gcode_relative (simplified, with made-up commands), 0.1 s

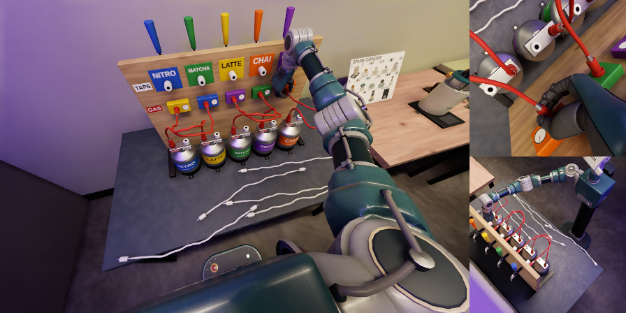R 674 -438 288, 25 -62 -74, -2 77 -64, 11, tips 18 36 123, 26 62 125, 10 62 125, -10 43 56, -22 42 51. Base. Head -16 56. Camera 116 -24 720, 54 -15 -83, -28 -96 0

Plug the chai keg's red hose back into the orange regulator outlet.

G91 G1 X1.6 Y1.0 Z1.1 A0.0 B0.0 C0.0 S0.0
M100 (base) 0.2 0.0 0.1
